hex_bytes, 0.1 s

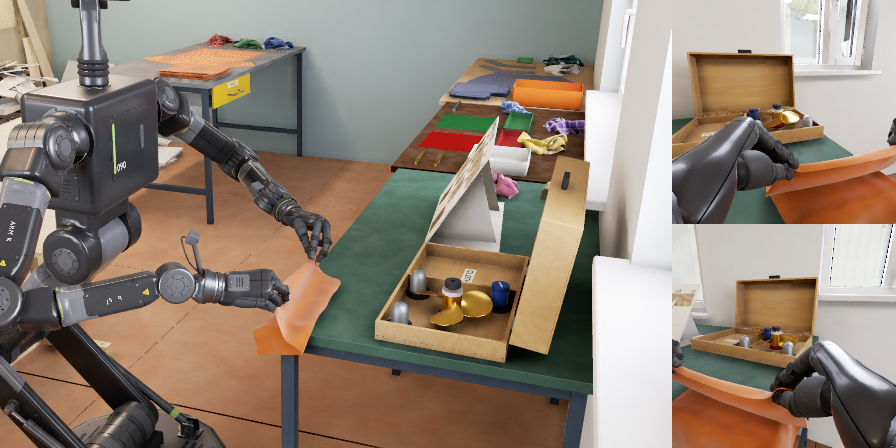R -101 678 1354, 50 66 57, 86 -44 -25, 0, tips 16 42 125, 24 51 126, 7 49 125, -10 42 56, -22 41 51. L -38 678 1562, 12 66 -74, -86 44 25, 0, tips 13 -43 125, 26 -49 125, 4 -53 126, -10 -43 56, -22 -42 51. Base. Camera 1556, 1 36 93, 100 -2 0

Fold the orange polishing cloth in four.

7FC8407FD827804828FFF8008008008008008008008008008008008008008008008037C28047C07F97C9FFF800800800800800800800800800800800800800800800800800800
